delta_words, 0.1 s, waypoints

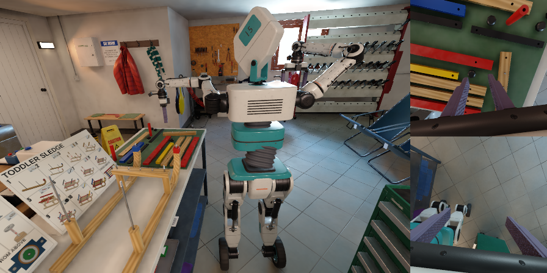R 571 236 1265, 0 100 0, 100 0 2, 128. L -309 430 1313, 0 100 0, -19 1 98, 44. Base. Camera 602, -2 40 92, 100 4 0

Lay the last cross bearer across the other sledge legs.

R left 1 away 1 tipaway 0 L right 0 tipaway 0 close 1 B500500412
